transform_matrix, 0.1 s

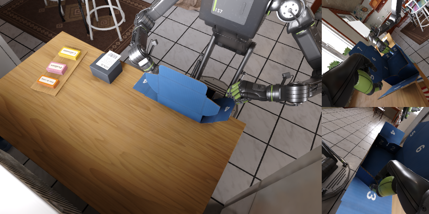R 406 -135 42, -19 1 -98, 1 100 1, 0, tips 16 37 124, 17 51 125, 6 45 62, -10 43 56, -22 41 51. L 412 192 180, 22 -40 -89, -8 90 -43, 19, tips 15 -23 124, 15 -71 125, 6 -43 74, -10 -40 66, -22 -39 59. Base. Camera 981 212 918, -44 -28 -85, -54 84 0
right matrix: -0.981 0.008 -0.194 0.406 0.006 1.000 0.013 -0.135 0.194 0.011 -0.981 0.042; gripper: 0.000; thumb: 0.016 0.037 0.124; index: 0.017 0.051 0.125; middle: 0.006 0.045 0.062; ring: -0.010 0.043 0.056; little: -0.022 0.041 0.051
left matrix: -0.972 -0.080 0.220 0.412 -0.165 0.901 -0.401 0.192 -0.166 -0.427 -0.889 0.180; gripper: 0.019; thumb: 0.015 -0.023 0.124; index: 0.015 -0.071 0.125; middle: 0.006 -0.043 0.074; ring: -0.010 -0.040 0.066; little: -0.022 -0.039 0.059
base: 0.000 0.000 0.000

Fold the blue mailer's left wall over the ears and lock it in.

right matrix: -0.977 0.007 -0.213 0.405 0.007 1.000 0.004 -0.136 0.213 0.002 -0.977 0.034; gripper: 0.001; thumb: 0.016 0.046 0.122; index: 0.018 0.043 0.123; middle: 0.007 0.045 0.062; ring: -0.010 0.042 0.056; little: -0.021 0.042 0.051
left matrix: -0.984 -0.079 0.161 0.408 -0.154 0.831 -0.534 0.219 -0.092 -0.550 -0.830 0.168; little: -0.021 -0.039 0.059
